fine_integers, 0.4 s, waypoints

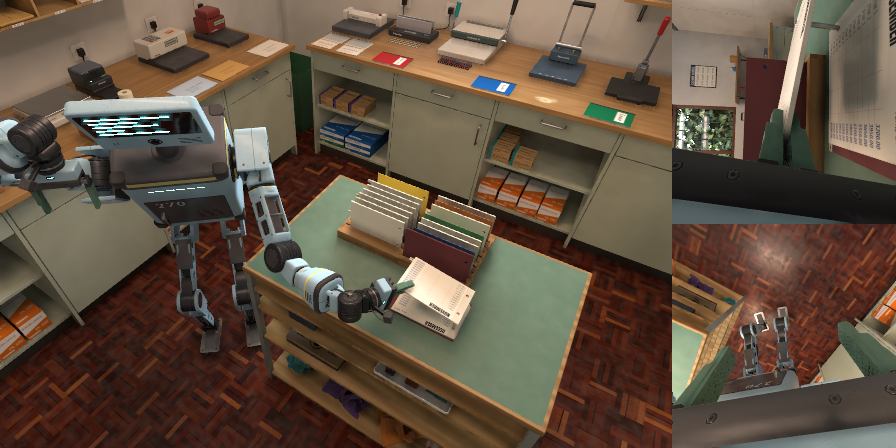R 382 -202 434, 0 0 -100, 0 -100 0, 110. L 520 678 111, -32 94 -13, -8 -16 -98, 4. Base. Camera 1313 334 1166, -72 11 -69, 15 99 0
38181,-20173,43404,-31414,-5,9,11000,52000,67840,11114,-17024,-1730,3411,406,0,0,0

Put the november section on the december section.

38173,-20189,43401,-31413,-5,10,11000,52017,67797,7027,-17009,-1685,3420,26,3,-3,0
